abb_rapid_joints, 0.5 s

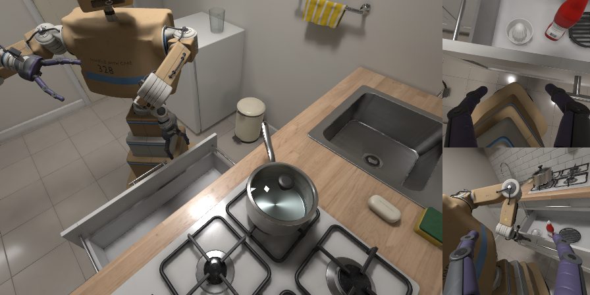R joints 60 55 -17 139 -60 27 -144, 280 -102 647, 4 94 -35, 90 -19 -40, 126, tips 0 -74 146, 0 74 147. L joints 89 -10 -139 123 -73 -25 13, 239 221 229, 21 31 -93, 84 -55 0, 102, tips 0 59 146, 0 -59 147. Torso joints 435. Camera 913 454 1065, -64 -2 -77, -4 100 1
T_ROB_R: MoveAbsJ [59.9,54.6,-16.6,139.4,-60.1,27.2,-143.8], vmax, fine, tool0;
T_ROB_R: g_MoveTo 126.1;
T_ROB_R: Set_thumb [0.0,-74.4,146.1];
T_ROB_R: Set_index [0.0,73.6,146.7];
T_ROB_L: MoveAbsJ [88.6,-10.5,-139.3,123.3,-72.6,-25.3,12.7], vmax, fine, tool0;
T_ROB_L: g_MoveTo 102.2;
T_ROB_L: Set_thumb [0.0,59.5,146.0];
T_ROB_L: Set_index [0.0,-59.3,146.8];
Set_torso [435.3];

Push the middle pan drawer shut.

T_ROB_R: MoveAbsJ [59.9,54.5,-16.7,139.4,-60.1,27.1,-143.8], vmax, fine, tool0;
T_ROB_L: MoveAbsJ [89.5,-7.5,-141.2,122.1,-71.8,-26.5,7.8], vmax, fine, tool0;
T_ROB_L: g_MoveTo 102.4;
T_ROB_L: Set_index [0.0,-59.4,146.9];
